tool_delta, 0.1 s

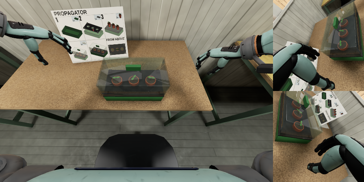R 281 284 263, -1 100 0, -71 -1 70, 32, tips 13 17 105, 18 62 106, 4 62 106. L -279 219 265, 0 100 0, -72 0 -69, 72, tips 13 3 104, 18 -82 105, 4 -82 105. Base. Head 0 50. Camera 496, 0 87 49, 100 0 0

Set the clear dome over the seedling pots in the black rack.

done
